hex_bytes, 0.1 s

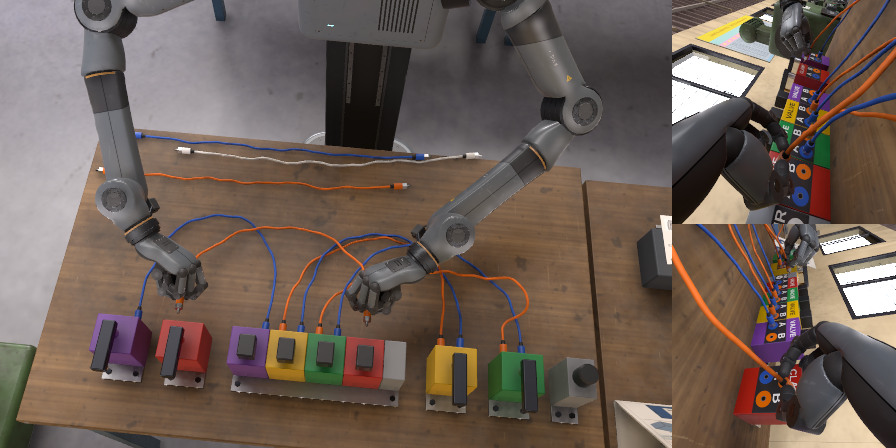R -266 1148 378, -1 73 -69, 94 -23 -26, 0, tips 13 34 107, 25 55 110, 6 45 63, -13 42 57. L 83 1149 354, -29 69 -67, 87 47 10, 1, tips 15 -34 107, 25 -57 110, 6 -45 64, -14 -43 56. Base. Camera 1234, 2 90 43, 100 -2 0

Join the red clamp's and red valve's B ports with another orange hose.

7F87FE811800800800FF88077D68238008248288008008007FD8177ED7F77F7811800800800FFC800800800800800800800800800800800800800800800
